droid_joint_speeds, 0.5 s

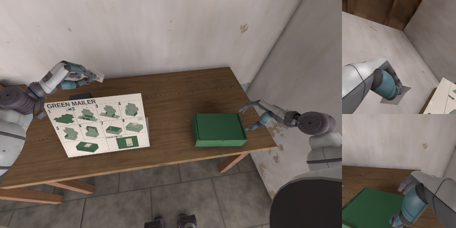R joints -18 37 28 121 70 -57 11, 450 -427 151, 15 52 -84, 99 -12 9, 80, tips 21 8 153, 29 108 155, 6 108 154. L joints 18 50 -7 105 132 -38 -72, 648 263 328, 47 -69 -55, -36 42 -83, 0, tips 21 -51 152, 25 -66 154, 9 -56 78. Torso joints 554. Base. Camera 118 -10 744, 57 -8 -82, -14 -99 0

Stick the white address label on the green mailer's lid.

[0.00, 0.00, 0.00, 0.00, 0.00, 0.00, 0.00, 0.33, 0.000, 0.000, 0.000, 0.000, 0.000, 0.000, 0.000, 0.000, 0.000, 0.21, -0.02, -0.47, 0.25, -0.30, 0.40, 0.28, 1.00, 0.000, 0.000, 0.000, 0.000, 0.000, 0.000, 0.000, 0.000, 0.000, 0.001, 0.000, 0.000, 0.000]
